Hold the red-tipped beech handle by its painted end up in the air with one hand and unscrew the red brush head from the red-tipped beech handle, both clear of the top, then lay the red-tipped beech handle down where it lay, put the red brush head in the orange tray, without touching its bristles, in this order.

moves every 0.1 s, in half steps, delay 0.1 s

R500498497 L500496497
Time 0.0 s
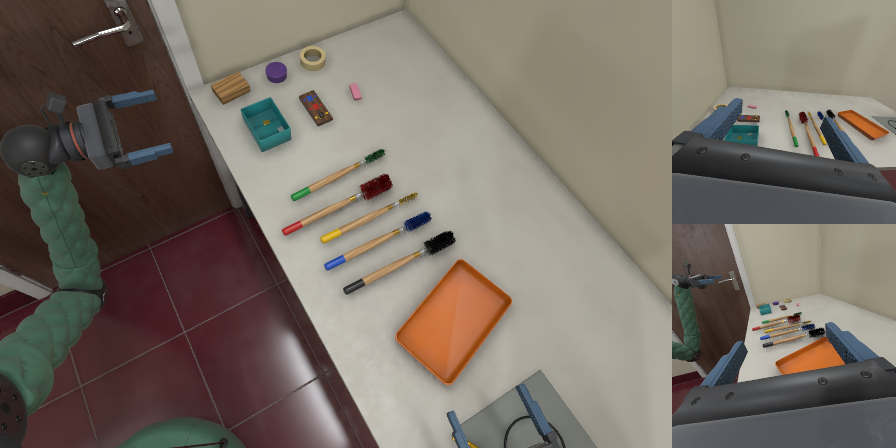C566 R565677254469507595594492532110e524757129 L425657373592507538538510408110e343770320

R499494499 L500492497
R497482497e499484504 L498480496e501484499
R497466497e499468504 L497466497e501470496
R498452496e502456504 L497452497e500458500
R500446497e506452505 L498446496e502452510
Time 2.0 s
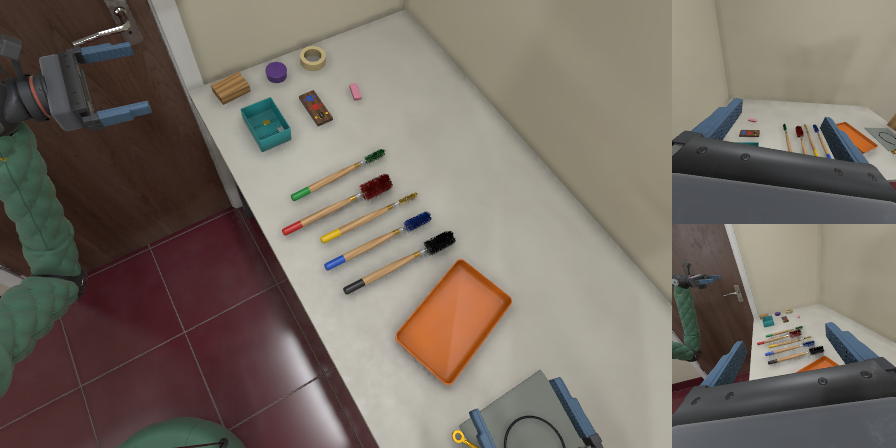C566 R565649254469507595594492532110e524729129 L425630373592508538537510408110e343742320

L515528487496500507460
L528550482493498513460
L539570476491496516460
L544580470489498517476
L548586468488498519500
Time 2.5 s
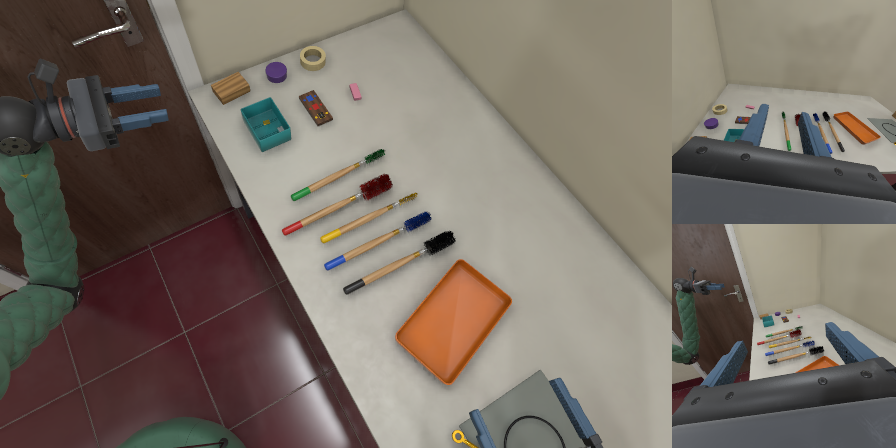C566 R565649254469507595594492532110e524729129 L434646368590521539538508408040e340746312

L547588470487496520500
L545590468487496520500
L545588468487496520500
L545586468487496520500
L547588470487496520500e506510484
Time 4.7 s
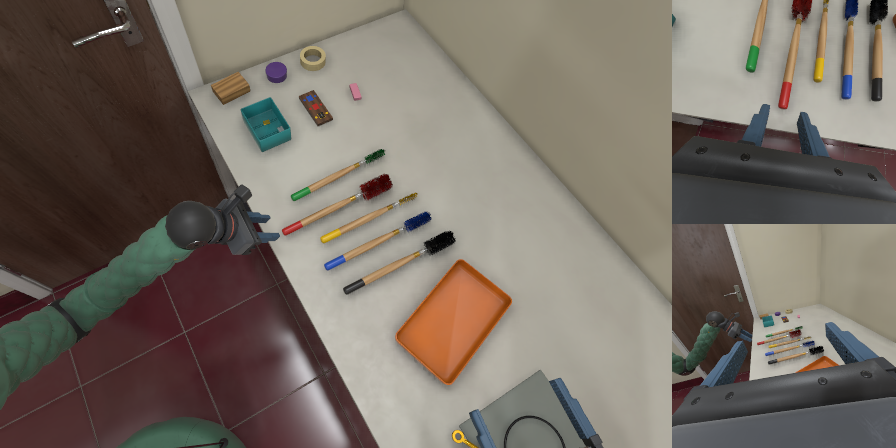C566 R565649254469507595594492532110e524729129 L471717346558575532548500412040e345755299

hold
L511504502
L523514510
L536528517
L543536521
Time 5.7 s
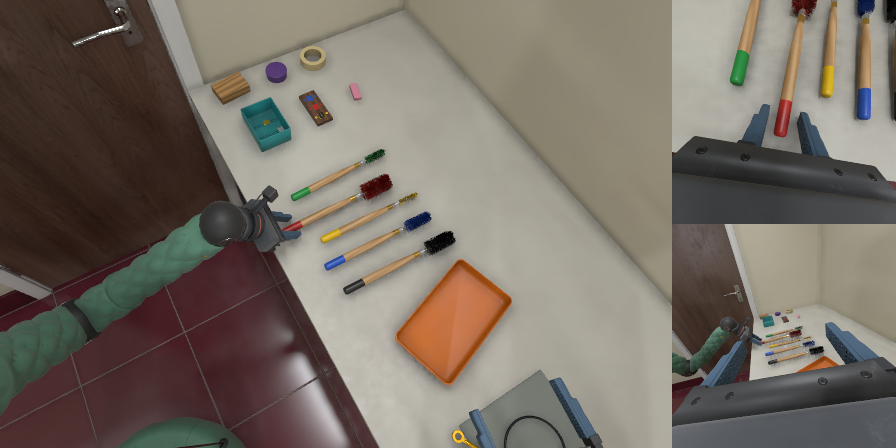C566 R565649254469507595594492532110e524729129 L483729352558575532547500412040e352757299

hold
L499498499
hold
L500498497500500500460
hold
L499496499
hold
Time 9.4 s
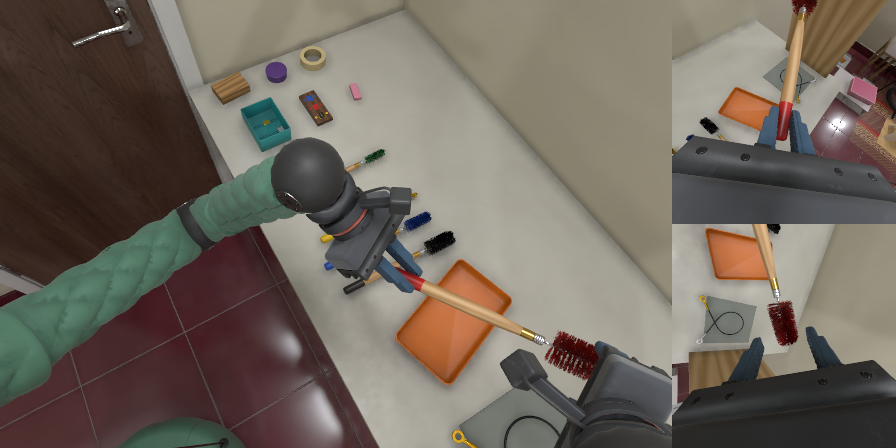C566 R572616257544581540532445577060e563639130 L531640291567563461449500414017e430708342

R498496496
hold
hold
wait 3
R497496497
R496494496
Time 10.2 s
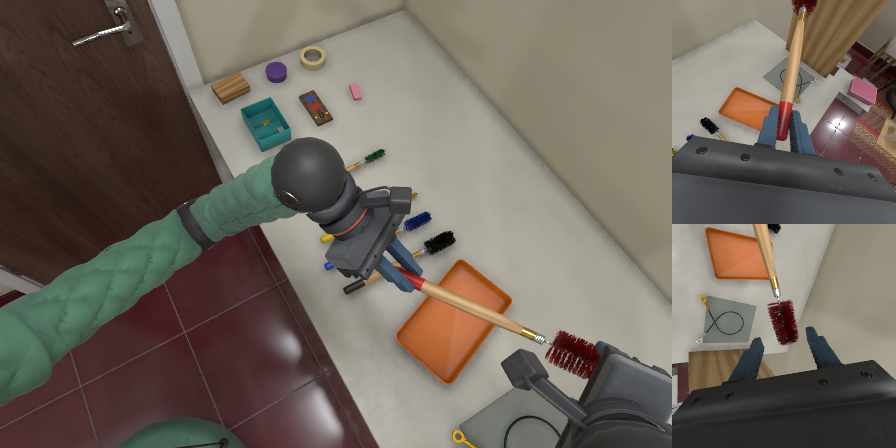C566 R572616257544581540532445577060e563639130 L531640291567563461449500414017e430707342

hold
R497496497
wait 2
R491508510
R481522523
R475540539
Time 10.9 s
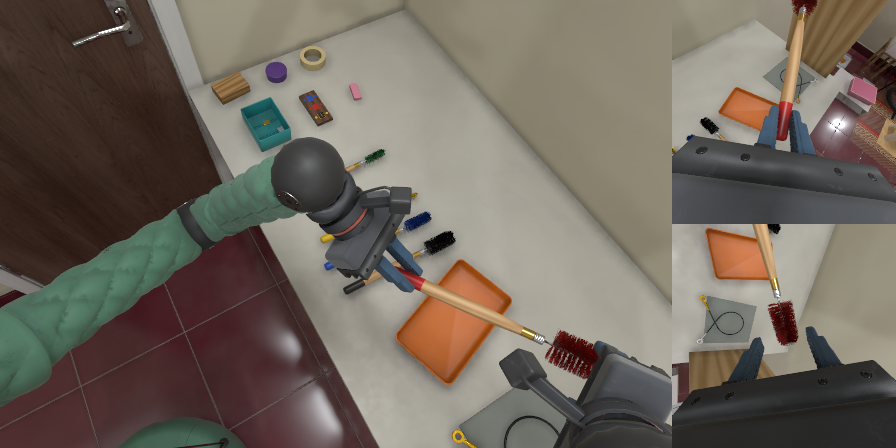C566 R571617258544581540532445577060e563639131 L531640291567563461449500414017e430707342

R472550548
R486550542
R501544531
R512532516
R512522508
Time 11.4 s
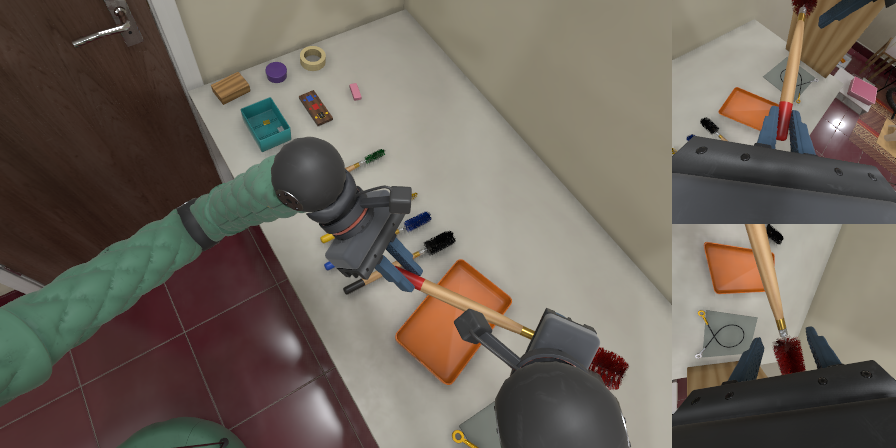C566 R568630269544581540532445577060e562644138 L532640291567563461449500414017e430707342

R507510501
hold
hold
hold
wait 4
R498496496
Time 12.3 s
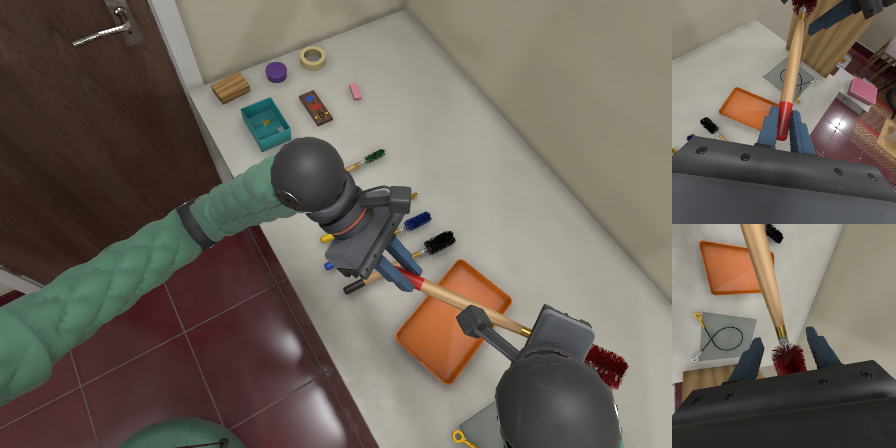C566 R570633270544581540532445577060e562646138 L531640291567563461449500414017e430707342

hold
hold
hold
R500498497
R500500500
hold
hold
R498496496
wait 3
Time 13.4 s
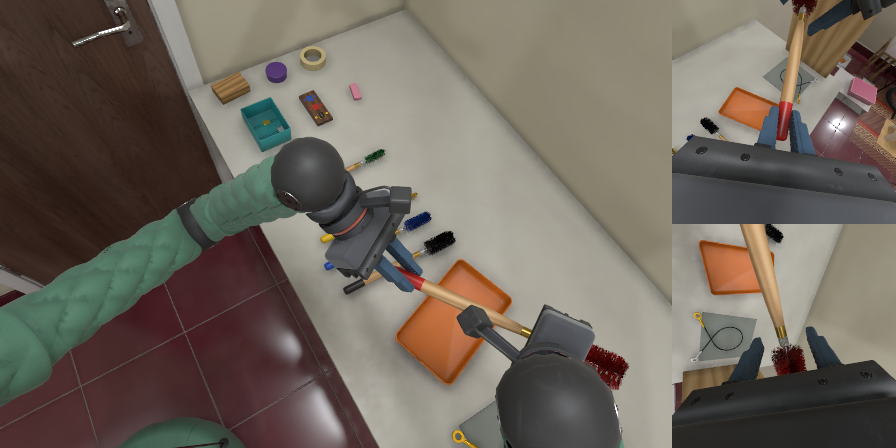C566 R570633270544581540532445577060e562646138 L531640291567563461449500414017e430707342

hold
hold
hold
hold
hold
R499498499
hold
hold
R500498497
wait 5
R497496497
R497494497
hold
hold
hold
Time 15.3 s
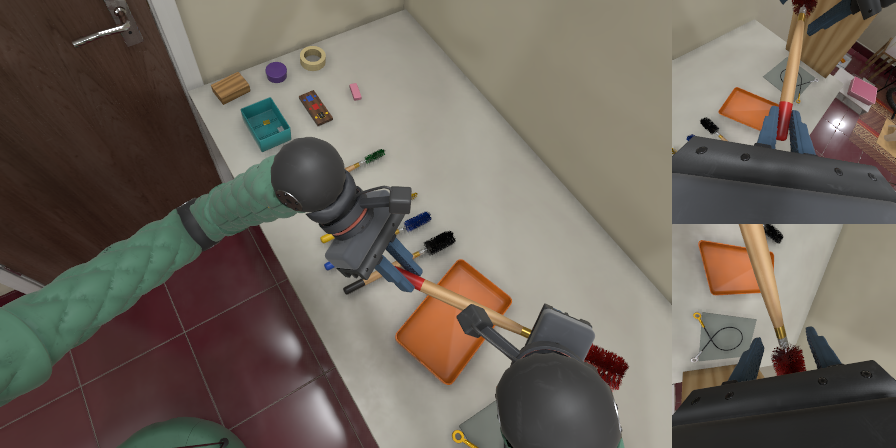C566 R570633271544581540532445577060e562646138 L531640291567563461449500414017e430707342

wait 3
R498498496500500500460
R498498496500500500460
R497496497500500500460
R497496497500500500466
hold
hold
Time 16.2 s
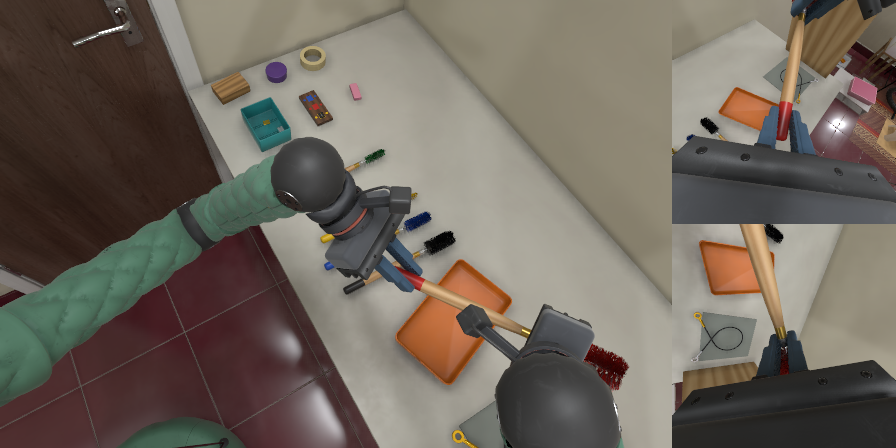C566 R570633270544581540532445577011e562646138 L531640291567563461449500414017e430707342

hold
hold
L500496497500500500517
hold
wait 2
L497498497498500496500
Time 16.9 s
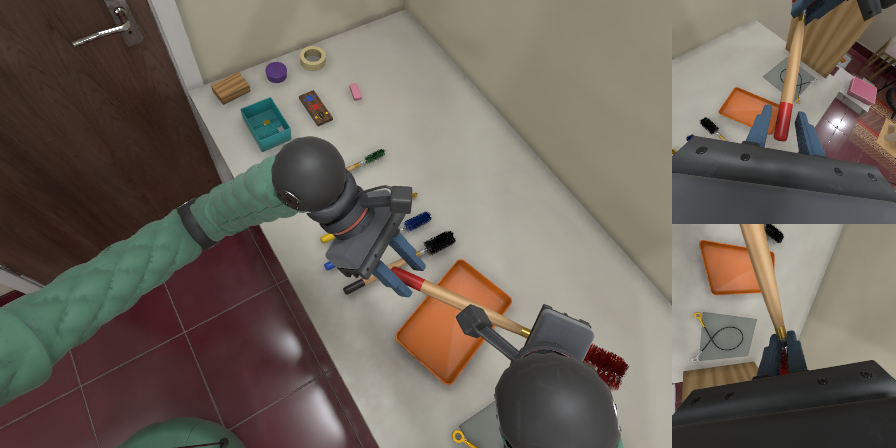C566 R570633270544581540532445577011e562646138 L532640291566563461449500414034e430707342

L498498496497500489500
L500496497494500480500
L500496497492500473500
L501496496489500468500
L501496496489500462500
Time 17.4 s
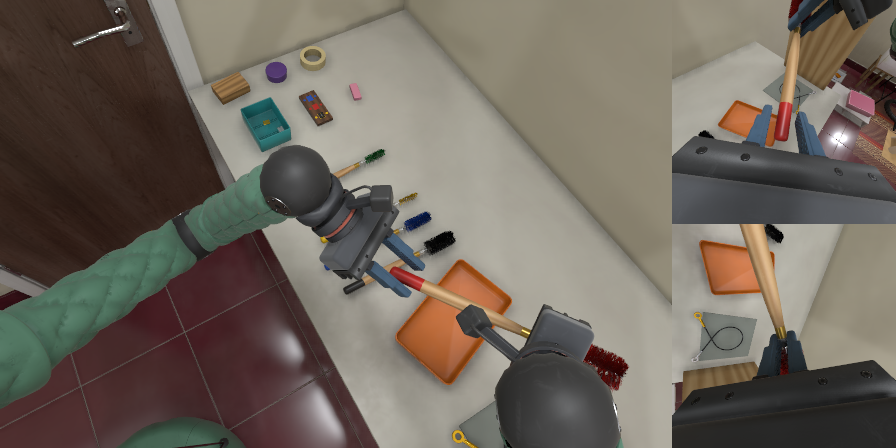C566 R570633270544581540532445577011e562646138 L532640291576549457449504414034e425715339

L500496497485500457500
L497496497483502454500e464594418
L499496499483502454500
L499496499484502455500
L497496497486504460500
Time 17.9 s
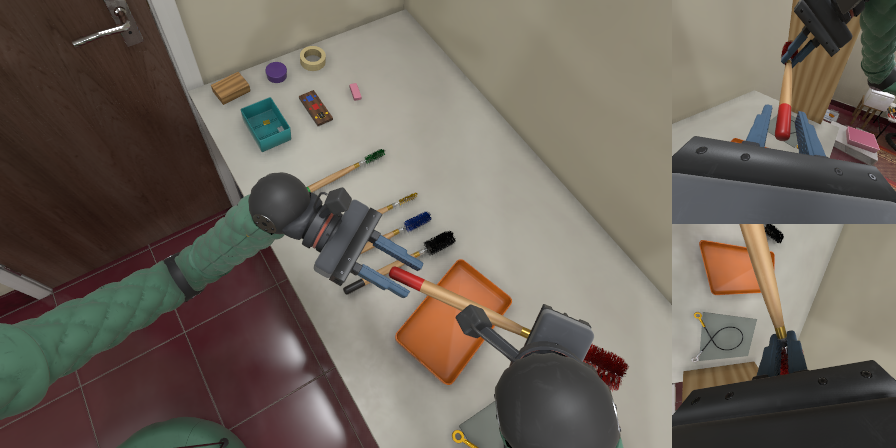C566 R570633270544581540532445577011e562646139 L532639291587505452451512413034e414741317

L496496499489504465500
L496496499493502469500
L496496499496502475500
L497496500496502483500
L499496499500500492500
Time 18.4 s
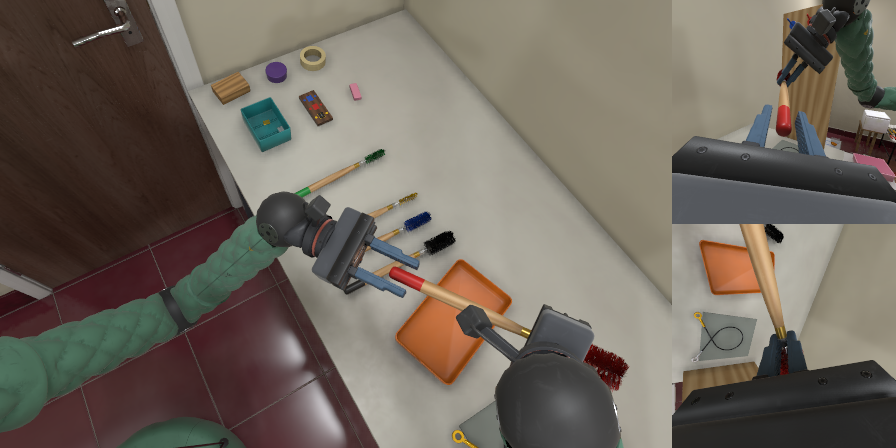C566 R570633270544581540532445577011e562646139 L531639291584480450453519414034e410750304

hold
L498498496500500500500
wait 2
L499496499
R497496500
hold
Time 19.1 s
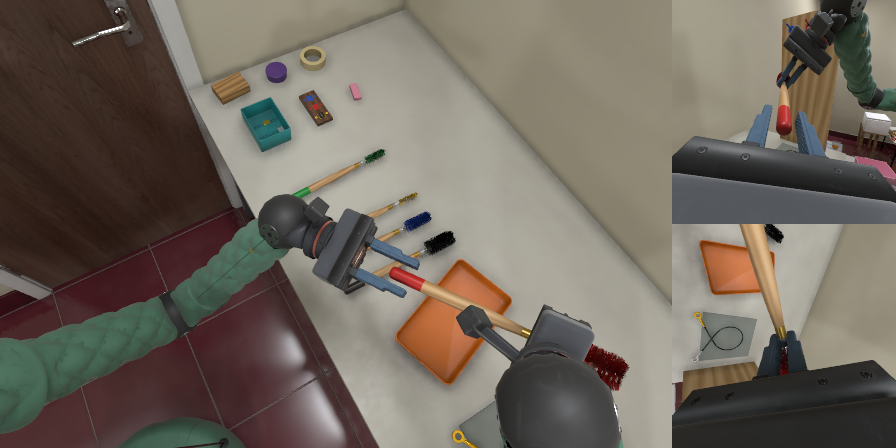C566 R570633270544581540532445577011e562646139 L531639291584479450454519414034e410750303

hold
hold
L497496497500500500466
hold
hold
hold
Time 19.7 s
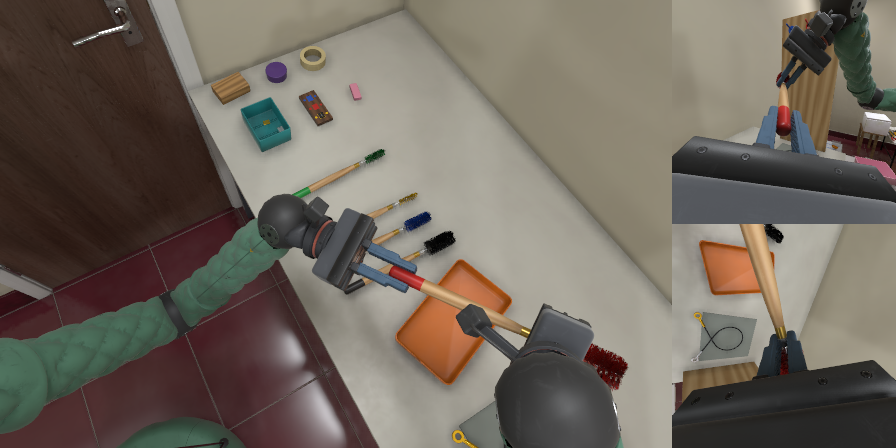C566 R570633271544581540532445577011e562646139 L531639291584479450454519414017e410750303

hold
hold
R499496499506498497500 L499498499488504508500e511502488
R499496499517496491500 L499498499465508520500
R501494499526494486500 L500496497452512529500
R501494499529492483500e493552466 L500496497446514532500
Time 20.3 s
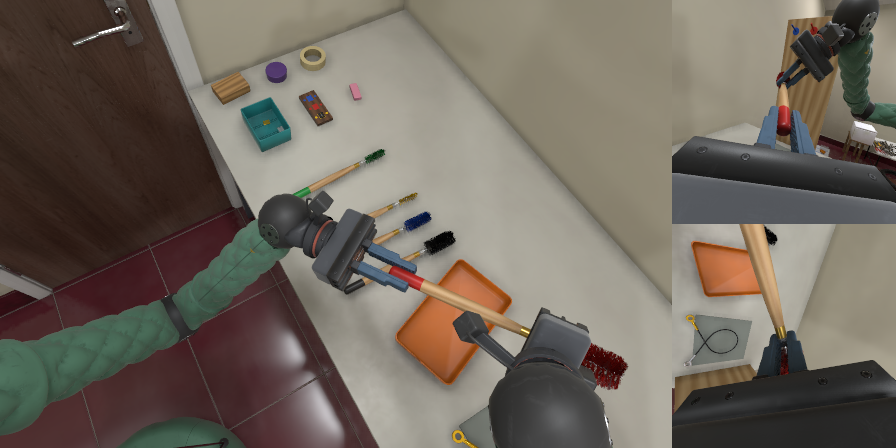C566 R570633271546576546528438573011e562648137 L531639291584479450449500414017e412751301

R500494500530492482500 L499496499446514532500
R499494501532492483500 L499498501445512531500e523508467
R499492501533492482500 L499496501445512531500
R499494501535492480500 L499498501446512529500
R499494501539490479500 L497498500446512529500e520506464
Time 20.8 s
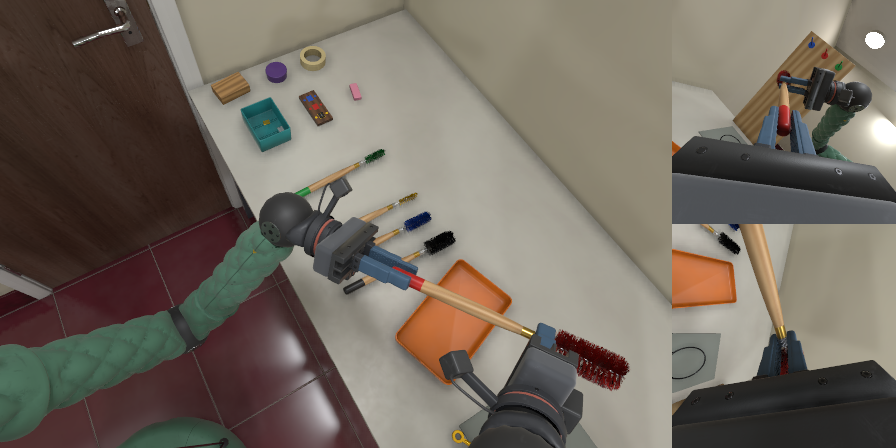C566 R570632271553547570509414551011e559664123 L531639292584480449449440439017e417753294

R499492501541490476500 L497498500445512531500
R500492500543490474500 L499496499445512531500
R500492500546490474500 L499498501445510531500
R497492500540492477500 L499498501454508526500e520504467
R497494500526494483500 L497498503469506515500
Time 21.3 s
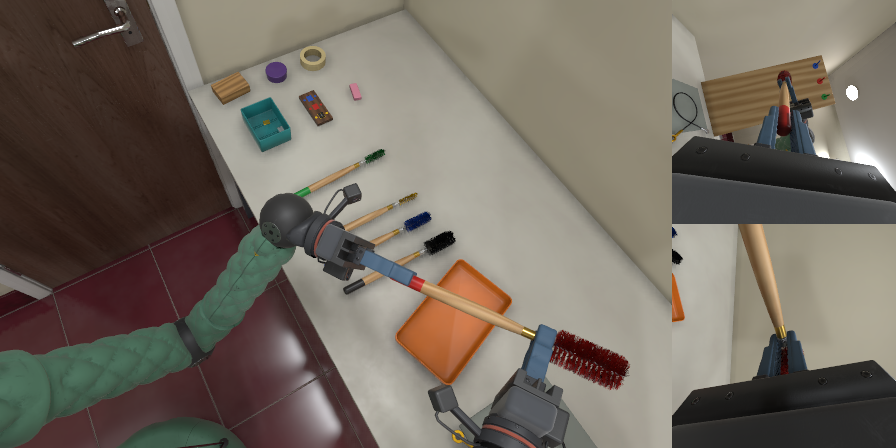C566 R570631272551505586485402515011e551686114 L531640291584480450467407482017e422754286

R494494503516496488500e461592527 L499498501479504511500
R496494502515496489500e440632559 L497498503483502509500
R496498502517496491500e429634565 L497498503483502509500
R499496499515498492500e437604554 L499498501483502509500
R499496499517496491500e438588549 L497498500482504511500
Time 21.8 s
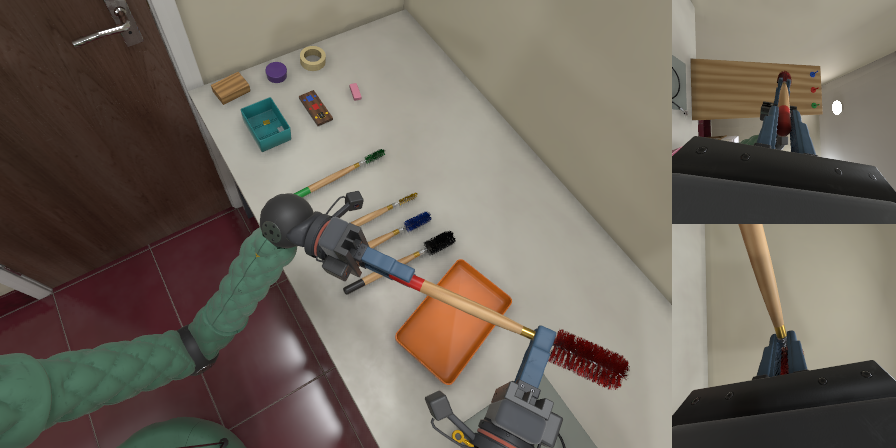C566 R570630272548488587476403499011e537713125 L531640292584479450476403500017e424754283

R497494500528494482500e420604557 L497498500470506518500
R496492499540490477500e404612563 L497498500456510527500
R496492499546490474500e410590556 L499500499449512529500
R497490497546490471500e435558538 L499498499447512530500
R496492496543490474500e467528521 L499498499447514530500
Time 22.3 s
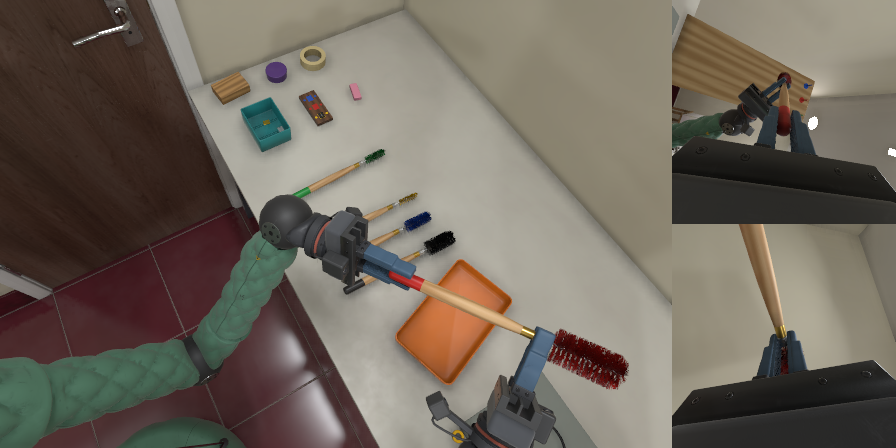C566 R569629272533450580458416465011e516737139 L531640292585479451501409541017e428754276

R496494496543490477500e497504503 L499500499447514530500
R494494497540490477500 L497498497447514530500
R496494496537490477500e545460481 L497498497447516530500
R494494497536492479500e553450484 L496496496445516531500
R496494499532492480500e559442489 L497496497446514529500
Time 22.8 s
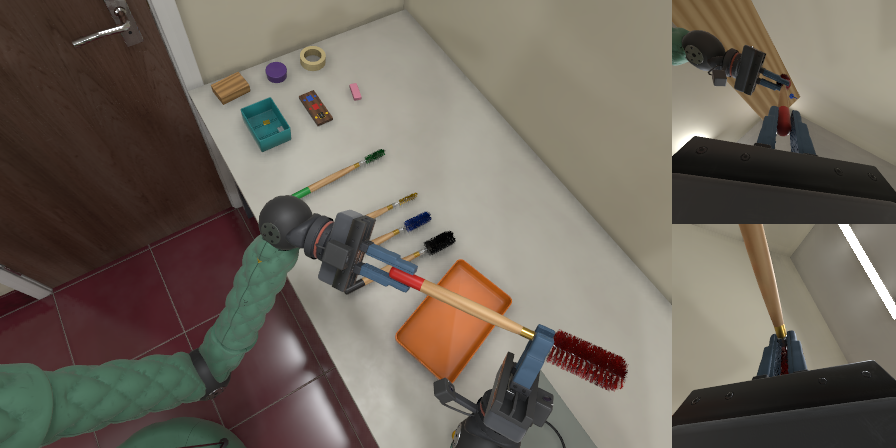C566 R569628271513418556447446434011e521733137 L531641292585480451532445577017e433754268

R496494499528492482500e552446499 L497496497446514529500
R496494499528494482500 L497496497446514529500
R494496497528494482500e525470532 L497496497446514529500
R493496499525494485518e525470532 L496496499447514528500
R494496500515496492500 L496494499465508517500
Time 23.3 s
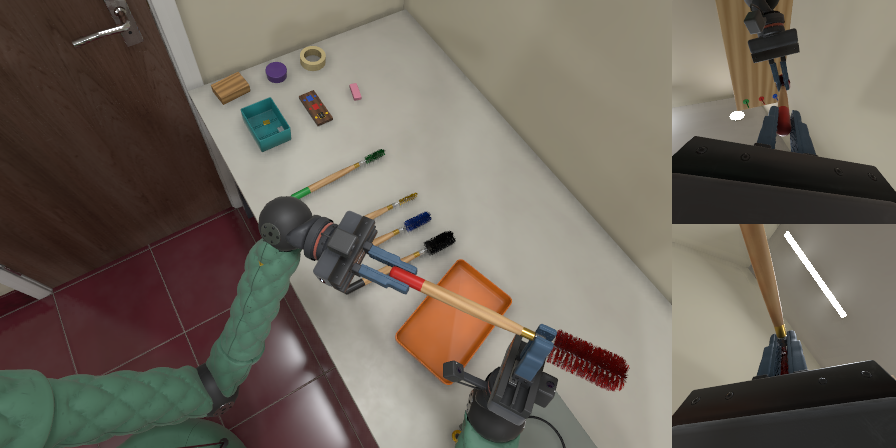C566 R568628270496406533446474420011e530723140 L531641291584480450551499586017e438753260

R496496502506498497500
hold
L497498500504500496500
R497498500490502505500 L499498501536492479500
R497500503479506511500 L499496501572482457500e475506539
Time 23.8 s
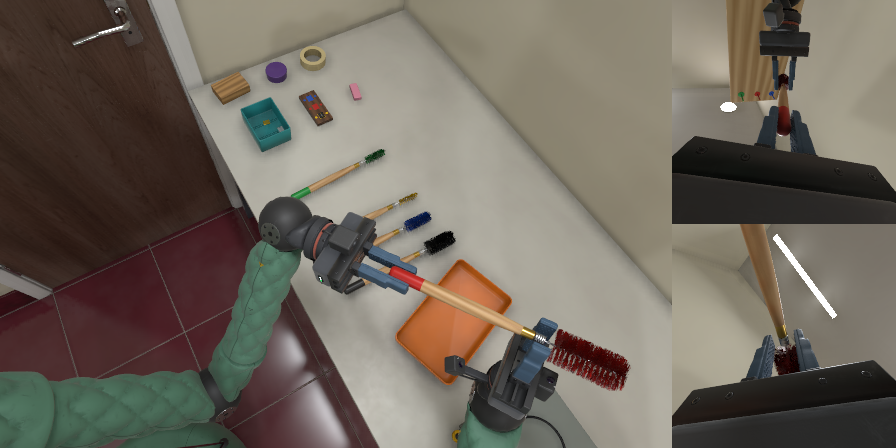C566 R568628270496406534446473420029e531722140 L531641291584480450549492587017e438753261

R496498504475506515500 L499496501588478445500
R496498504474506517500 L499496501593478444500
R497500503472506515500 L497496503595476444500e467504554
R497500503471508517500 L497494503595476444500
R501500501468508520500 L497494500595476441500
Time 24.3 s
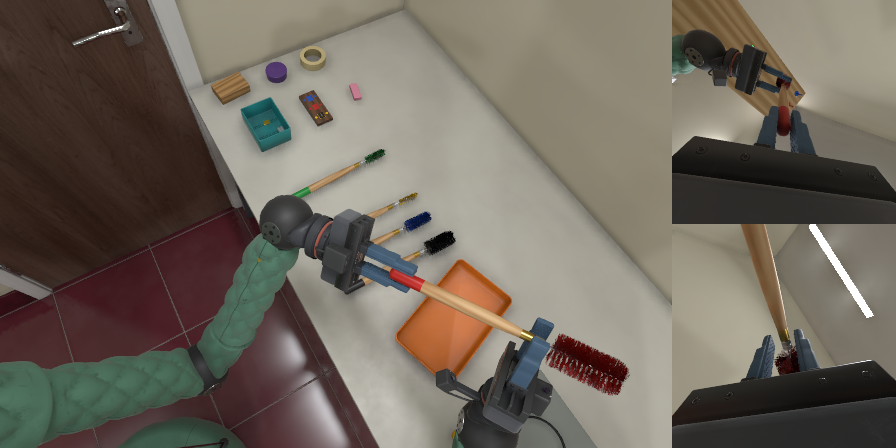C566 R568628271513418556447447434029e526728133 L532640292584480450506412547017e428754276

R500500503467508518500 L497494500593478444500e471500546
R497498503464508521500 L497494500594478442500
R497500503463510523500 L497494500593478444500
R499502504461510521500 L496496502593476444500e473496544
R500502503460510523500 L496496499593476444500
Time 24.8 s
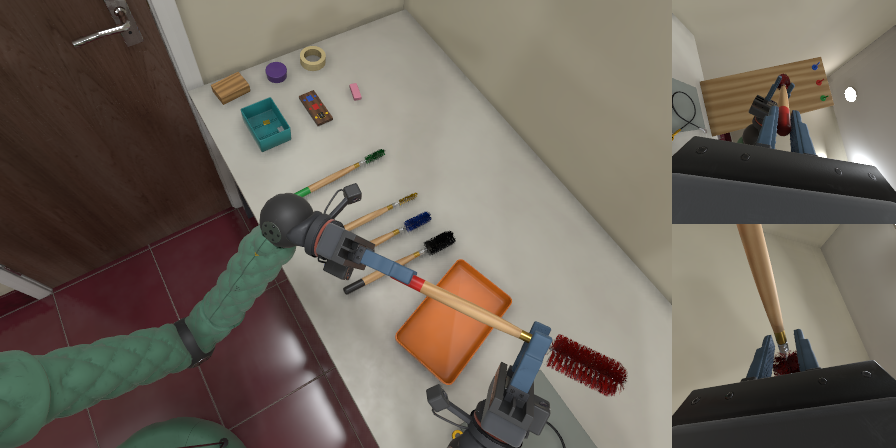C566 R568629272532445578456419461029e504745151 L531639292584479450456419460017e419753290

R503502500457510526500 L496496496593478444500
R501504499454512529500 L497496494595478444500e473490544
R501504499456512527500 L497496494593478444500
R501504496456512527500 L498496493594476442500
R501504496453512527500 L497496494597476442500e473488541
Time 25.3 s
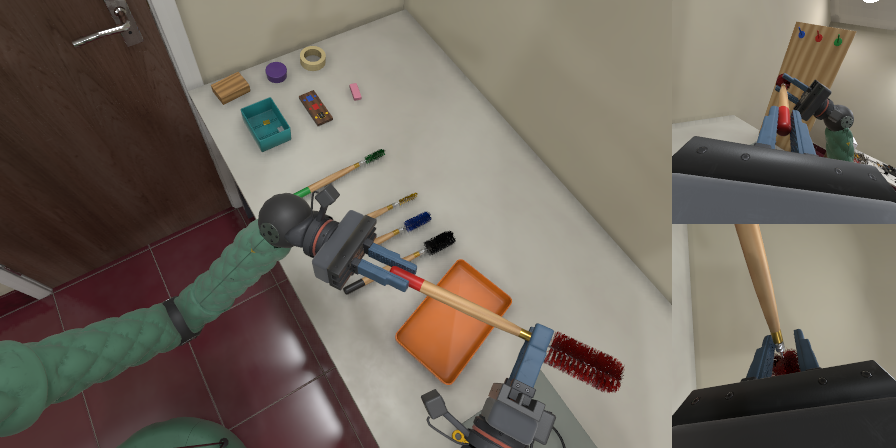C566 R569631273548490587477403501029e501742172 L531639291584479450451508413017e411751302

R500502497453512527500 L497496494595476444500
R500502497456510527500 L497498494595478444500
R498502496457510526500 L498500496595478444500e476486538
R497500494459510524500e590416491 L498498496597478442500
R498500493461510521500e606406459 L498498496594476442500
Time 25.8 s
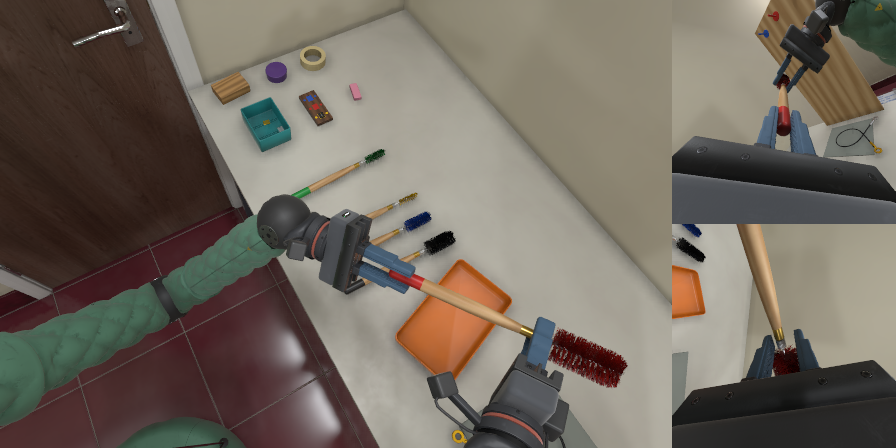C566 R569632273554532578500407538029e515728179 L531640291584480450489584448017e405748311

R502500489464508521500e601400452 L500498494594476442500
R500500492466506523500e586402460 L500500494595478444500
R500500494468506520500e575404463 L499500499594478445500
R500500494470508518500e563408473 L499500501595476444500
R498500493471506517500e547420484 L500498500594476442500
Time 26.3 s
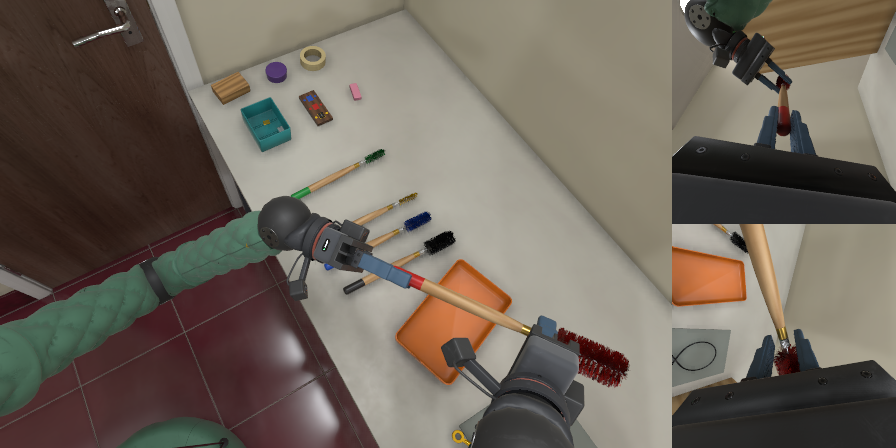C566 R570633271550566556522428566029e543697167 L531641291584480450544579543017e397742323

R497498494479504514500e531444493 L500496497572482457500e480474539
L498498496536492479500e478468545
R497496497497500503500 L498496496514498491500e478466548
R497496497 L500494494507498495500e478458550
R499496499497500500500e503494497 L502490486510500495500e471426579
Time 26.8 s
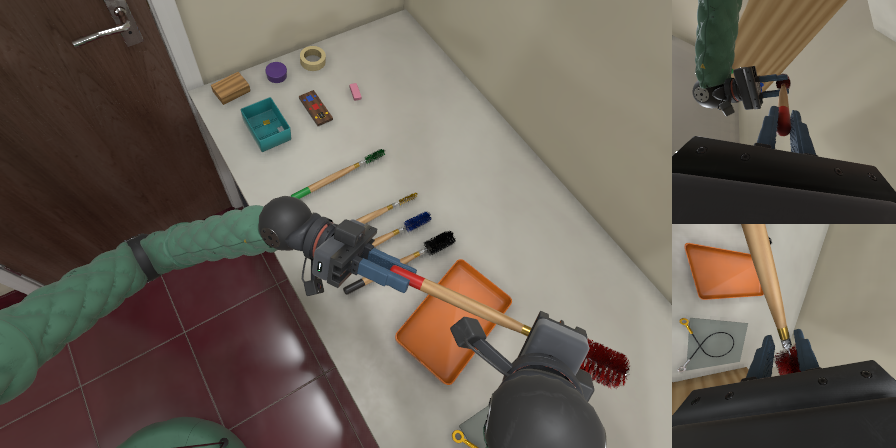C566 R569633271546575548527437572029e547689166 L531641291584479450553548570017e392735332

Re504492496 L502490483511500494500e458388608
R498496496499500501500 L498498496507498495500e447366614
R498498496499500501500 L495502506506498497500e448362601
R498496496499500501500 L499498499508498497500e468370582
R500498494499500501500e503494497 L500496492510498495500e483376566
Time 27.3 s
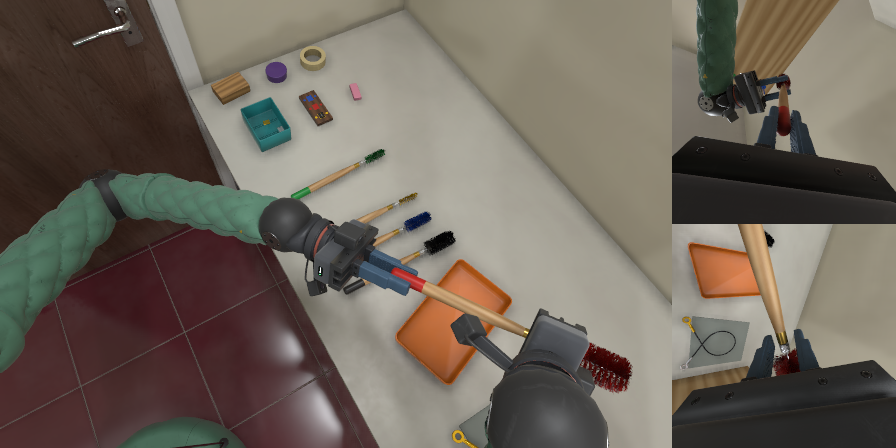C566 R569633271546576546528439574029e548687166 L531640290584479450554540574017e379706358

R500498494499502501500 L498498496508498497500e484386553
R500496494499502501500 L496498502507496495500e486412536
R497496497499500501500 L496496496507496495500e498448520
R499496499497500500500 L497496489508498497500e507472510
R500498497497500500500e504492498 L498494490507498495500e506468511
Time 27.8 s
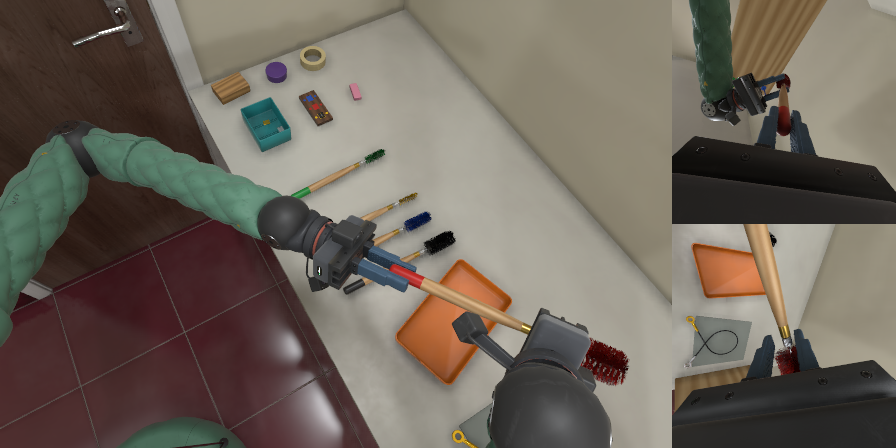C566 R569633271545578544529440575029e549686166 L531641291584480450554531578017e373679371

R498496496499500501500e503492497 L500494492507498495500e505462515
R498498496499500501500e501496501 L500496489507498495500
R498498496499500501500e500498503 L498496490507498495500e506466511
R500498497499500501500e501496501 L497496492508498494500
R498496496499502501500 L498492493510498495500
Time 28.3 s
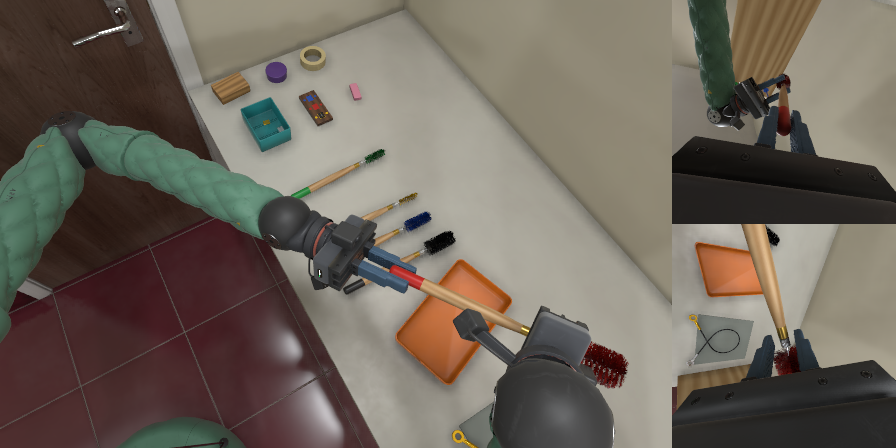C566 R569633271544579543530442576029e550684165 L531641292584479450554525581017e373675372

L498496487508498497500e511502500
R499496499499500501500 L498494490507498495500e511510497
L498496490508498494500e510506498
R498496496497500500500 L500494492508498494500e510498501
Re503492497 L500494492507498495500e510494501
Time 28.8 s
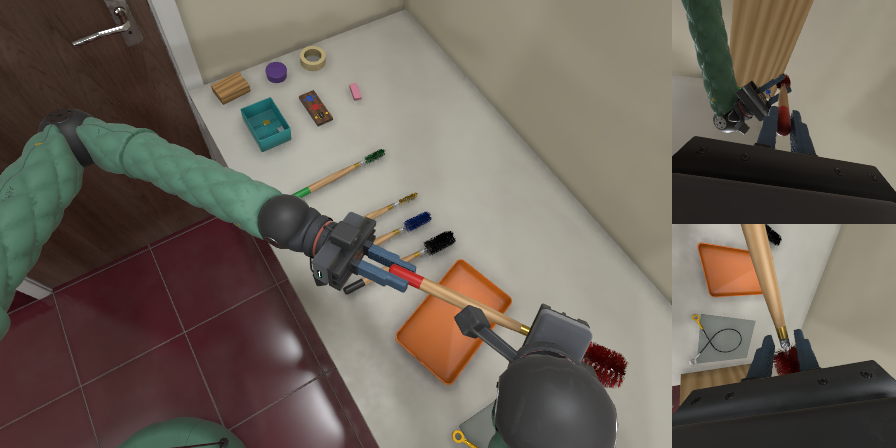C566 R569633271544580541531444577029e550683166 L531641292584480450553515583017e373674373

R498496496499500501500 L498496493507498495500
hold
hold
hold
R501498496e504494493 L498498496
Re508488486
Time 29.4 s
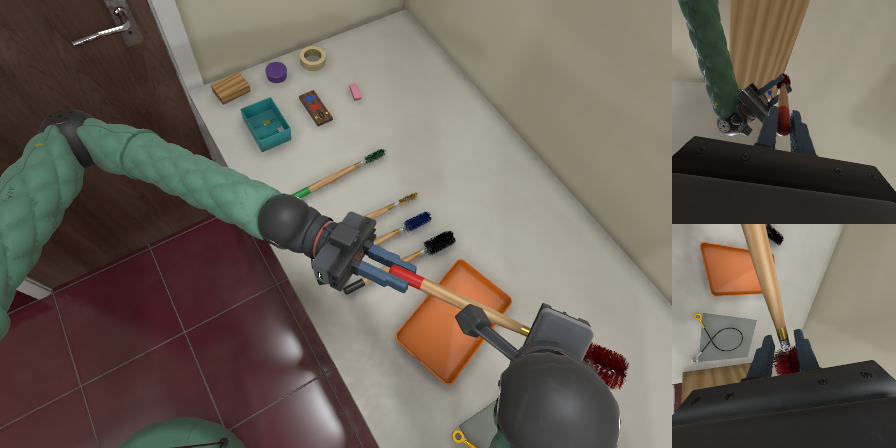C566 R569633271543581540532445577029e551681164 L531641292584480450553511584017e373674373

R501496496
hold
L500496494
hold
hold
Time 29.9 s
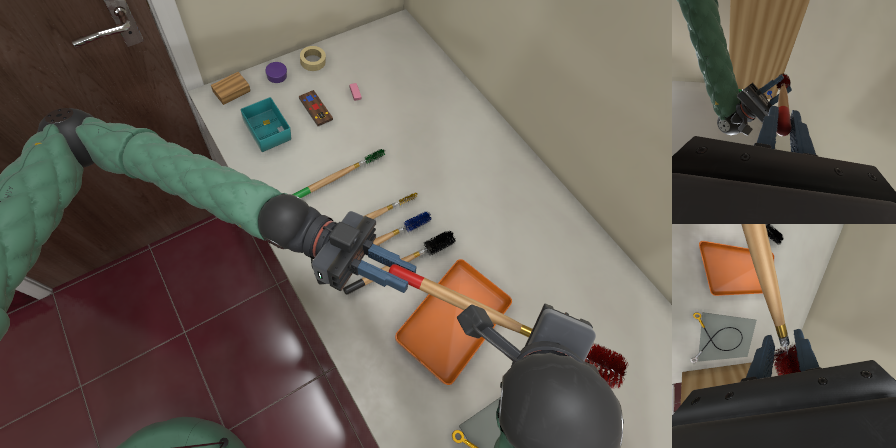C566 R570633271543581540531445577029e552680163 L531641292584480450553511584017e373673373

hold
R498496496500500500472
hold
L498496493
hold
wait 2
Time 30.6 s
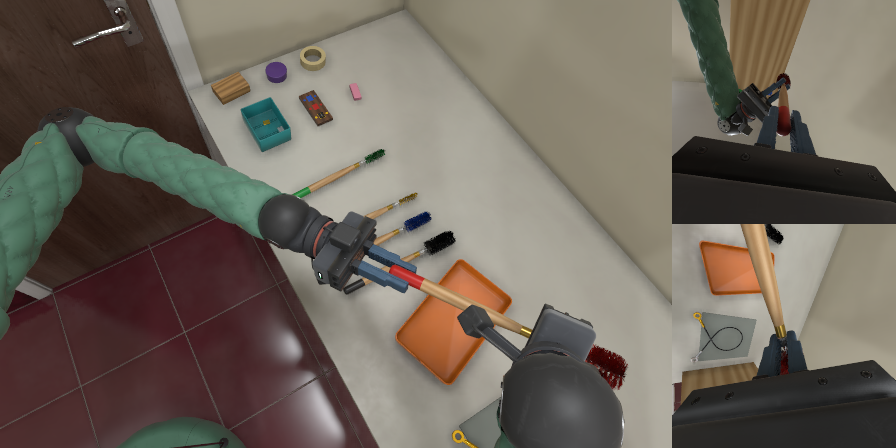C566 R570633271543581540532445577011e552680163 L531641292584480450553511584017e373673373

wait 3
R498498496501500499500 L498496493494500503500
R499498499508500494500e503504479 L497494492465506520500
R499496499518498489500e508502456 L497494489434514537500
R500496497519496488500e508504450 L499494486428518540500
R499498499518496489500e505506456 L500494489435516535500
